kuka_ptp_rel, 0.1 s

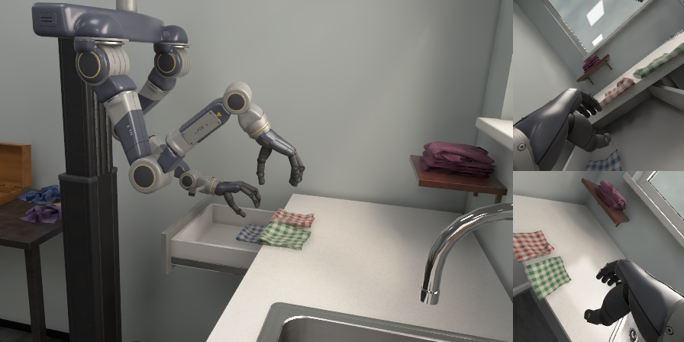R joints 6 32 -7 98 18 -95 -17, 536 -152 1126, 0 0 -100, 91 42 0, 65, tips 15 7 124, 21 87 126, 4 86 125, -12 87 122, -28 89 109. L joints 0 -33 -3 87 6 26 -6, 380 182 916, 68 0 -73, -73 0 -68, 46, tips 15 -16 125, 21 -77 125, 4 -78 125, -13 -78 121, -28 -79 109. Torso joints 772. Base. Camera 749 -1254 1442, -23 94 -25, 97 25 5

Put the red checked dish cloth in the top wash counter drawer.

R: GRIP(64.8)
L: PTP_REL {A1 2.18, A2 0.96, A3 -2.47, A4 -1.02, A5 0.52, A6 1.01, A7 -1.70}
L: GRIP(46.6)
